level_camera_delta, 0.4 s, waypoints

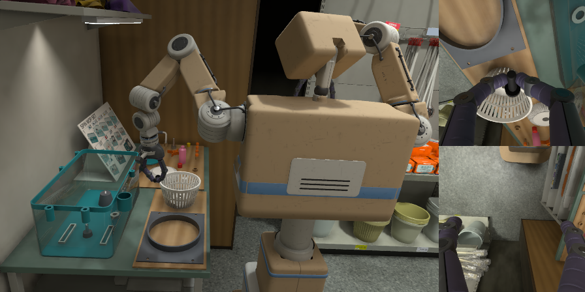R 390 236 1218, 0 100 0, -100 0 -5, 126, tips 0 -74 146, 0 74 147. L -191 541 1011, 10 99 13, -96 6 29, 7, tips 0 12 145, 0 -12 146. Base. Camera 711, 3 37 93, 100 -7 0

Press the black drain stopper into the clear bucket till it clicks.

R502500502500500500500 L500500502500500500493t500492496i500513495 B533482500
